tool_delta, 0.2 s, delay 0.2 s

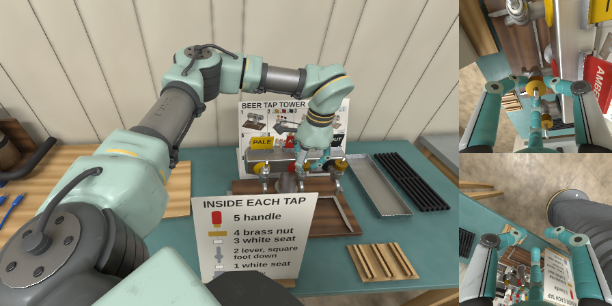R 445 299 -5, 0 100 0, -99 0 -12, 35, tips 0 -25 147, 22 13 147, -22 13 146. L 213 447 445, 0 100 0, -35 0 94, 29, tips 0 24 146, 19 -11 146, -20 -10 146. Base. Head 45 42. Camera 668, 0 67 74, 100 0 0

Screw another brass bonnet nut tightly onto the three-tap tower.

R500500500t500500500i500500500m500500500 L500500500500500623485t500493498i491506496m510504496 B500500500
